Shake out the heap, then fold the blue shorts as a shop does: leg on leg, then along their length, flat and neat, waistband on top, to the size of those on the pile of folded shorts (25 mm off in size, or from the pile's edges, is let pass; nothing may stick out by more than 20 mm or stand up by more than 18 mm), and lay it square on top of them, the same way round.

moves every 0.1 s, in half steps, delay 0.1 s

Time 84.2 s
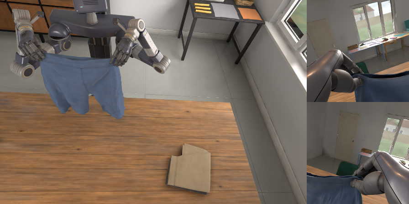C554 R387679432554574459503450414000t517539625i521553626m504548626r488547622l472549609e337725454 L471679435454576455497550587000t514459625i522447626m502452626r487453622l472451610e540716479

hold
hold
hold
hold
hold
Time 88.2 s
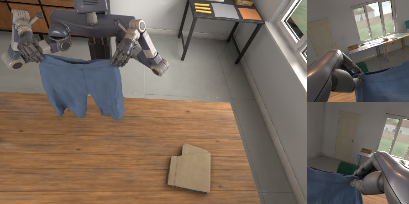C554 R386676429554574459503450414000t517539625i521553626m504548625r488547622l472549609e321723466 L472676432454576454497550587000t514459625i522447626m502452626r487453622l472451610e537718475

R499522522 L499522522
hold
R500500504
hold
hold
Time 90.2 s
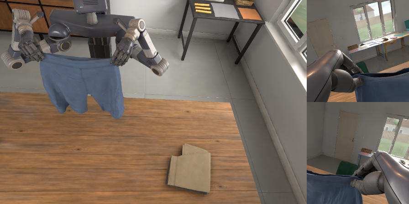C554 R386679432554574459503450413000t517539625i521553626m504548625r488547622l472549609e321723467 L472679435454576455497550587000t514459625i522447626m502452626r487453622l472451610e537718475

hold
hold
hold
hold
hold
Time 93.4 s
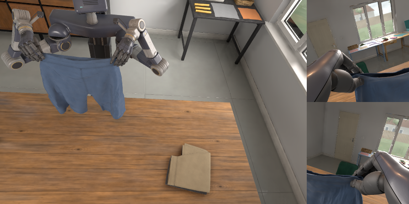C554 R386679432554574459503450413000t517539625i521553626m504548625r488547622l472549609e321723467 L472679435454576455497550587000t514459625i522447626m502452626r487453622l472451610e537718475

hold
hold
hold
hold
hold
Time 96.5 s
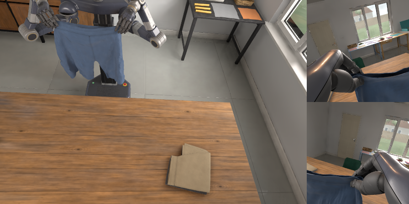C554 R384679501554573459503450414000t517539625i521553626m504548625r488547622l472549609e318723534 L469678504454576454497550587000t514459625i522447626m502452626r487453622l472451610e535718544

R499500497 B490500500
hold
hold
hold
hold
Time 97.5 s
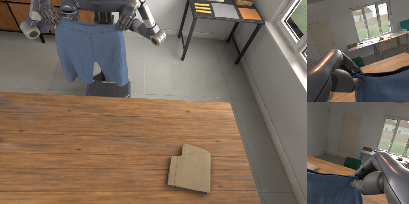C554 R383679506554574459503450413000t517539625i521553626m504548625r488547622l472549609e318723540 L469679509454576454497550587000t514459625i522447626m502452626r487453622l472451610e535718550

hold
hold
R500498504
hold
hold
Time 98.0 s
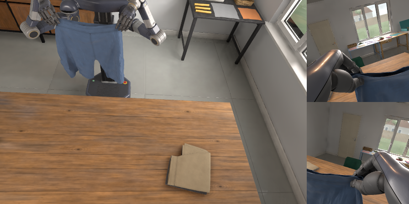C554 R383679506554574459503450413000t517539625i521553626m504548625r488547622l472549609e318723540 L469679509454576455497550587000t514459625i522447626m502452626r487453622l472451610e535718550

hold
hold
hold
hold
hold
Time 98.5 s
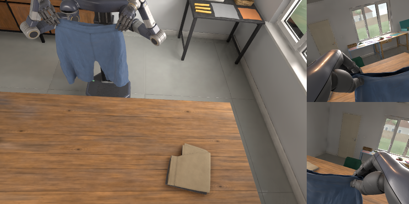C554 R384679506554574459503450413000t517539625i521553626m504548625r488547622l472549609e318723540 L469679509454576455497550587000t514459625i522447626m502452626r487453622l472451610e535718550

hold
hold
hold
hold
hold
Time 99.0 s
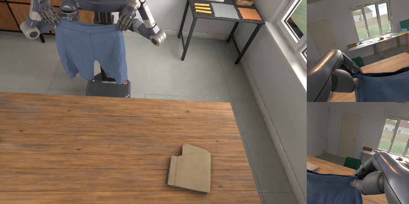C554 R384679506554574459503450413000t517539625i521553626m504548625r488547622l472549609e318723540 L469679509454576455497550587000t514459625i522447626m502452626r487453622l472451610e535718550

hold
hold
hold
hold
hold
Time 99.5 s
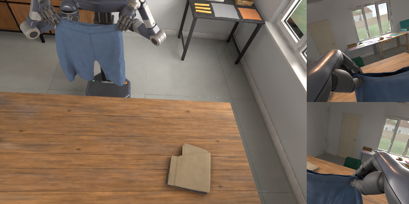C554 R384679506554574459503450413000t517539625i521553626m504548625r488547622l472549609e318723540 L469679509454576455497550587000t514459625i522447626m502452626r487453622l472451610e535718550

hold
hold
hold
hold
hold
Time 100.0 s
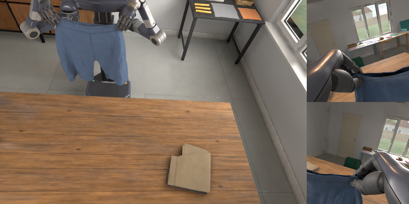C554 R384679506554574459503450413000t517539625i521553626m504548625r488547622l472549609e318723540 L469679509454576455497550587000t514459625i522447626m502452626r487453622l472451610e535718550

hold
hold
hold
hold
hold
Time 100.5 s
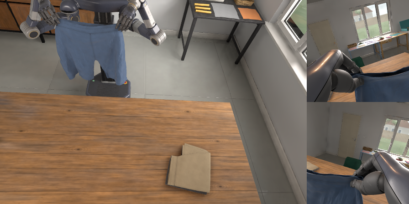C554 R384679506554574459503450413000t517539625i521553626m504548625r488547622l472549609e318723540 L469679509454576455497550587000t514459625i522447626m502452626r487453622l472451610e535718550

hold
hold
hold
hold
hold
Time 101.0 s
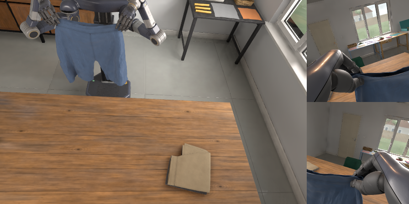C554 R384679506554574459503450413000t517539625i521553626m504548625r488547622l472549609e318723540 L469679509454576455497550587000t514459625i522447626m502452626r487453622l472451610e535718550

hold
hold
hold
hold
hold
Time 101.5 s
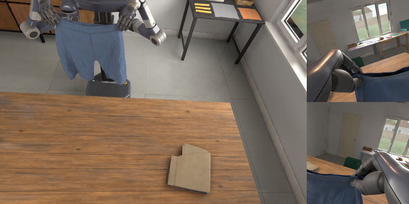C554 R384679506554574459503450413000t517539625i521553626m504548625r488547622l472549609e318723540 L469679509454576455497550587000t514459625i522447626m502452626r487453622l472451610e535718550

hold
hold
hold
hold
hold
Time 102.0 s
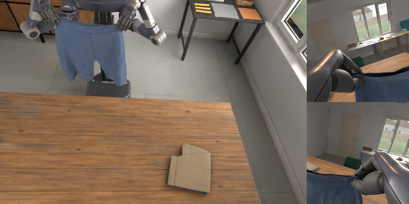C554 R384679506554574459503450413000t517539625i521553626m504548625r488547622l472549609e318723540 L469679509454576455497550587000t514459625i522447626m502452626r487453622l472451610e535718550

hold
hold
hold
hold
hold
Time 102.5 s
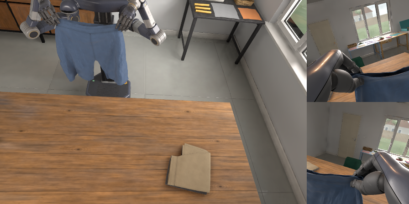C554 R384679506554574459503450413000t517539625i521553626m504548625r488547622l472549609e318723540 L469679509454576455497550587000t514459625i522447626m502452626r487453622l472451610e535718550

hold
hold
hold
hold
hold
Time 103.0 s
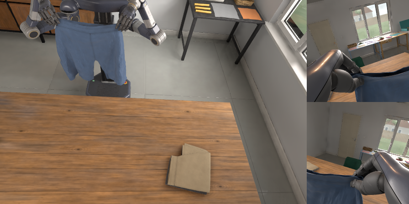C554 R384679506554574459503450413000t517539625i521553626m504548625r488547622l472549609e318723540 L469679509454576455497550587000t514459625i522447626m502452626r487453622l472451610e535718550

hold
hold
hold
hold
hold
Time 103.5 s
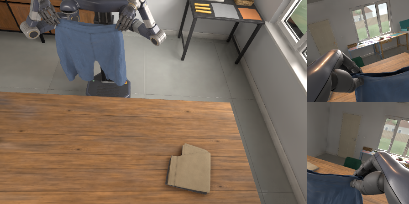C554 R384679506554574459503450413000t517539625i521553626m504548625r488547622l472549609e318723540 L469679509454576455497550587000t514459625i522447626m502452626r487453622l472451610e535718550

hold
hold
hold
hold
hold
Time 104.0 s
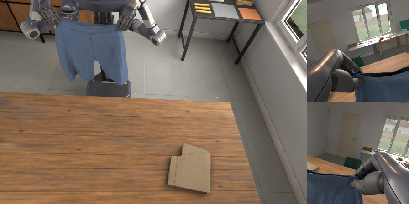C554 R384679506554574459503450413000t517539625i521553626m504548625r488547622l472549609e318723540 L469679509454576455497550587000t514459625i522447626m502452626r487453622l472451610e535718550

hold
hold
hold
hold
hold
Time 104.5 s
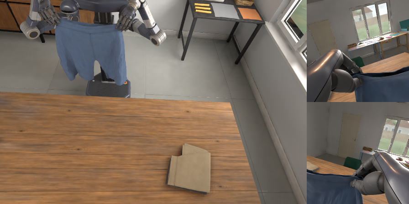C554 R384679506554574459503450413000t517539625i521553626m504548625r488547622l472549609e318723540 L469679509454576455497550587000t514459625i522447626m502452626r487453622l472451610e535718550

hold
hold
hold
hold
hold
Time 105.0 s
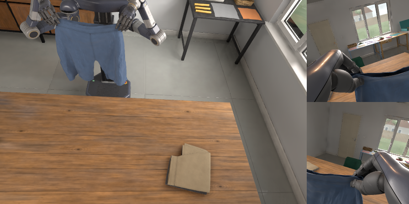C554 R384679506554574459503450413000t517539625i521553626m504548625r488547622l472549609e318723540 L469679509454576455497550587000t514459625i522447626m502452626r487453622l472451610e535718550

hold
hold
hold
hold
hold
hold
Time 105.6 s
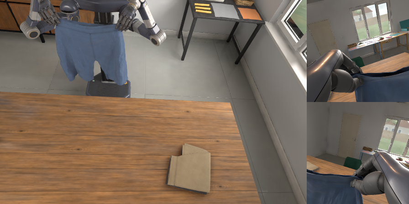C554 R384679506554574459503450413000t517539625i521553626m504548625r488547622l472549609e318723540 L469679509454576455497550587000t514459625i522447626m502452626r487453622l472451610e535718550

hold
hold
hold
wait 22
R500510504 L501510503
R500524504 L501524503
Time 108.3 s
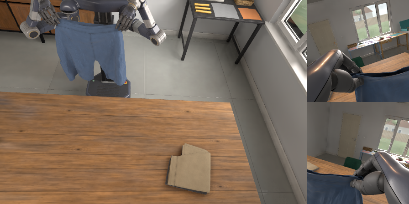C554 R384679506554574459503450413000t517539625i521553626m504548625r488547622l472549609e318723540 L469679509454576454497550587000t514459625i522447626m502452626r487453622l472451610e535718550

R500540504 L501540503
R501552505 L500552504502500501500
R501562505502500501500 L500562504
R500566504 L500568504
R500570504 L500570504
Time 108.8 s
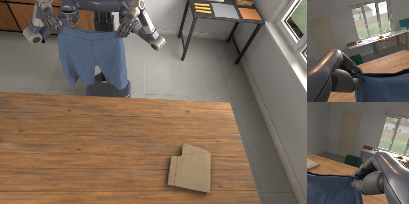C554 R384693507554574460503451413000t517539625i521553626m504548625r488547622l472549609e318735542 L469693509454576455497549587000t514459625i522447626m502452626r487453622l472451610e536730551

R500570504503500499500 L500570504502502501500e498570524
R500568504 L502568504
R501568503e510578536 L502570504
R499570502e516580541 L501570503
R498570503502500501500e523580541 L499570502503500499500
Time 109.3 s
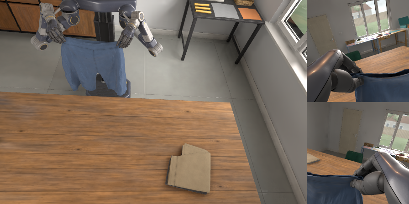C554 R384713507555574461503452413000t517539625i521553626m504548625r488547622l472549609e320756549 L469713510453576456497548587000t514459625i522447626m502452626r487453622l472451610e534751557

R498570503e529580546 L501570503
R499570502502500501500e535578552 L501568503
R501568503502500501500e542576556 L501568503502500501500
R502568501504500500500e546570556 L501570503
R500570500504500500500e553566560 L500572500504500500500
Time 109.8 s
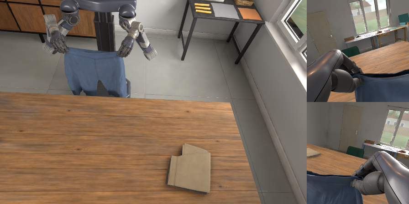C554 R384732507554575462503453412000t517539625i521553626m504548625r488547622l472549609e329777562 L469733509453577458497547588000t514459625i522447626m502452626r487453622l472451610e526773569

R498572499504500500500e558560563 L501572498505500499500
R498570496506500501500 L500570496505500499500
R500570496506500501500 L500570496504500500500
R499570495504500500500 L500570496506500501500
R500570493504500500500 L501570494507500500500
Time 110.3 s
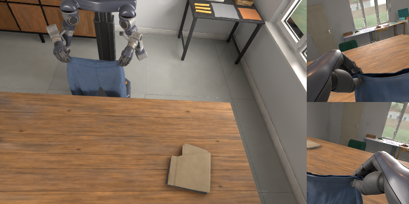C554 R384753505554577466503458409000t517539625i521553626m504548625r488547622l472549609e345793579 L469753508452579461497543590000t514459625i522447626m502452626r487453622l472451610e508791585

R500570493506500501500 L502570492505500499500
R501568491506502501500 L501568491504500500500
R500566488506502501500 L499566490505500499500
R499564486506500501500 L501564487508500498500
R500564477508500502500 L501564478508500498500
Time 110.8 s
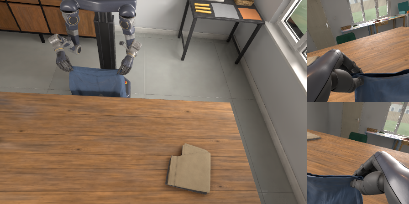C554 R384772502554579470503463407000t517539625i521553626m504548625r488547622l472549609e364799592 L469772505453581466497537593000t514459625i522447626m502452626r487453622l472451610e486798597

R502564469510502503500 L502564469508498498500
R501562462510502503500 L501562462511498497500
R502558457510500503500 L502558457511498497500
R501550454510502503500 L501550454509498496500
R500542452510502503500 L502542453509498496500e555490472
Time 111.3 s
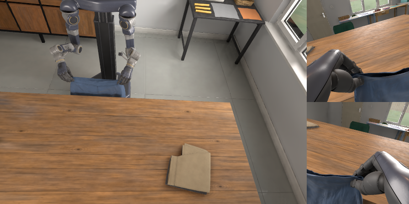C554 R385790492551583478504472404000t517539625i521553626m504548625r488547622l472549609e365799592 L470790495455585474497528596000t514459625i522447626m502452626r487453622l472451610e485799597

R501534445509502505500 L503536446511500497500
R503530439510502506500e443484446 L504532440511498497500
R503526435510502506500e442478437 L501526434510498494500
R500522431510502506500e449474432 L500522431510498494500
R501516429510502506500e460468426 L501516429509498496500
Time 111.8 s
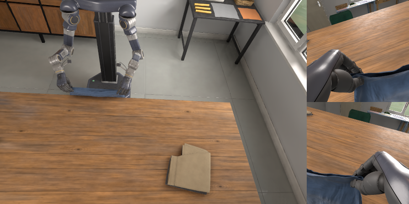C554 R385799476547587486503482402000t517539625i521553626m504548625r488547622l472549609e352795580 L470800478459589483497518598000t514459625i522447626m502452626r487453622l472451610e501794585

R502512432509502505500e470466427 L503510430509498496500
R502508436507502504500e480466435 L504506437507498495500
R502506444505502503500e487468442 L501504445505500496500
R502502457502500504500 L502502457504500498500
R501500470502500504500 L502500469
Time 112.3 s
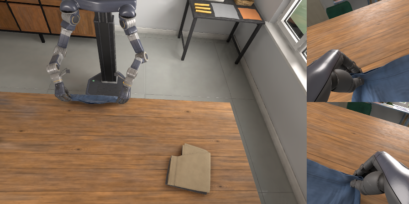C554 R386803458543590493503491401000t517539625i521553626m504548625r488547622l472549609e344786561 L471803461462592490498510599000t514459625i522447626m502452626r487453622l472451610e510784566

R499498486 L502498485501498498500
hold
L501498503498500499500
hold
hold
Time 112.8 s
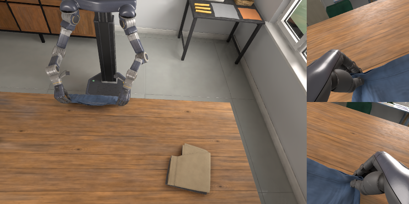C554 R386803455542590494503491400000t517539625i521553626m504548625r488547622l472549609e344784557 L471803458463592491497509600000t514459625i522447626m502452626r487453622l472451610e510781562

R500498500
hold
hold
hold
hold
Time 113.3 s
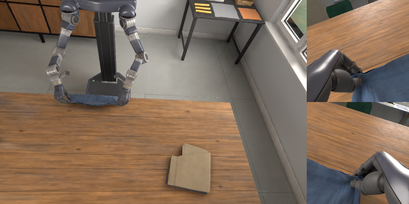C554 R386803455542590494503491400000t517539625i521553626m504548625r488547622l472549609e344784557 L471803458463592490497509600000t514459625i522447626m502452626r487453622l472451610e510781562

hold
hold
hold
hold
hold
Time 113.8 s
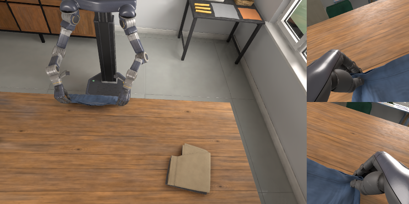C554 R386803455542590494503491400000t517539625i521553626m504548625r488547622l472549609e344784557 L471803458463592490497509600000t514459625i522447626m502452626r487453622l472451610e510781562

hold
hold
hold
hold
hold
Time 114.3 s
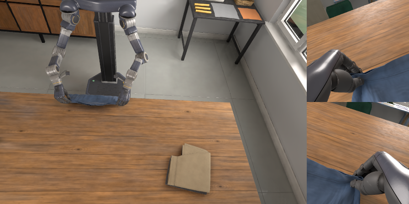C554 R386803455542590494503491400000t517539625i521553626m504548625r488547622l472549609e344784557 L471803458463592490497509600000t514459625i522447626m502452626r487453622l472451610e510781562

hold
B501500500
hold
L500498500 B502500500
B503500500
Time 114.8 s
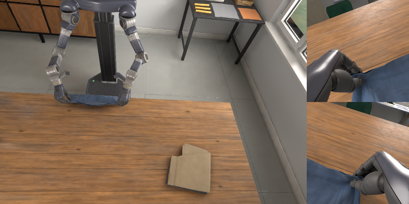C554 R386803455542590494503491400000t517539625i521553626m504548625r488547622l472549609e344784556 L471803458463592490497509600000t514459625i522447626m502452626r487453622l472451610e510781561

B505500500
B505500500
B506500500
B507500500
B508500500
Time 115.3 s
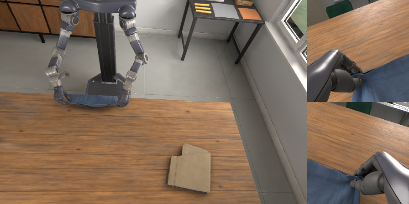C554 R386803452542590493503491400000t517539625i521553626m504548625r488547622l472549609e344784554 L471803455463592490497509600000t514459625i522447626m502452626r487453622l472451610e510781559

B508500500
B509500500
B510500500
B511500500
B511500500
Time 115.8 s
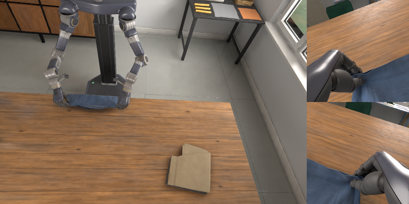C554 R386803447542590493503491400000t517539625i521553626m504548625r488547622l472549609e344784549 L471803450463592490497509600000t514459625i522447626m502452626r487453622l472451610e510781554

B512500500
B512500500
B513500500
B514500500
B515500500
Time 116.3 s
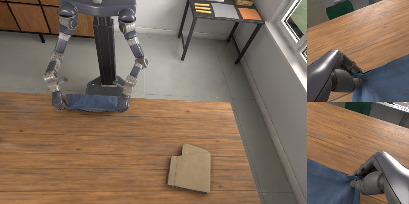C554 R386803440542590493503491400000t517539625i521553626m504548625r488547622l472549609e344784543 L471803443463592490497509600000t514459625i522447626m502452626r487453622l472451610e510781547

B515500500
B515500500
B515500499
B516500499
B517500500
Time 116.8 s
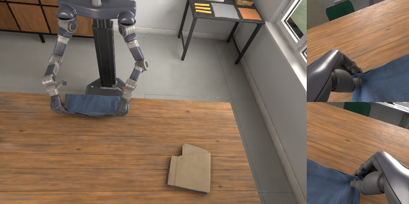C554 R386803432542590493503491400000t517539625i521553626m504548625r488547622l472549609e345784534 L471803435463592490497509600000t514459625i522447626m502452626r487453622l472451610e511781539

B517500500
B517500500
B517500500
B517500500
B517500500
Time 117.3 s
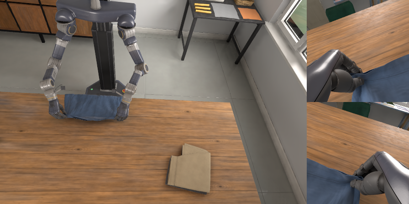C554 R387803422542590493503491400000t517539625i521553626m504548625r488547622l472549609e345784525 L472803425463592490497509600000t514459625i522447626m502452626r487453622l472451610e511781530

B517500500
B517500500
B517500500
B517500500
B516500500
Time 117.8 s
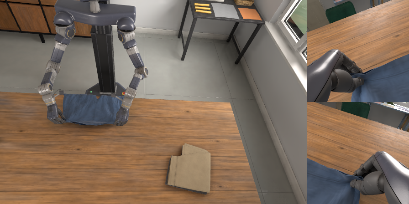C554 R387803413542590493503491400000t517539625i521553626m504548625r488547622l472549609e345784516 L472803416463592490497509600000t514459625i522447626m502452626r487453622l472451610e511781520

B516500500
B516500500
B516500500
B516500500
B515500500
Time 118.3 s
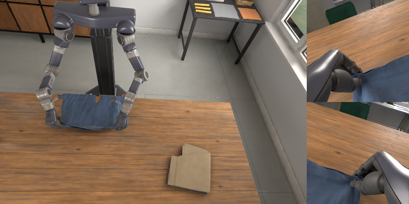C554 R387803404542590493503491400000t517539625i521553626m504548625r488547622l472549609e346784507 L472803407463592490497509600000t514459625i522447626m502452626r487453622l472451610e511781511

B514500500
B514500500
B514500500
B513500500
B512500500
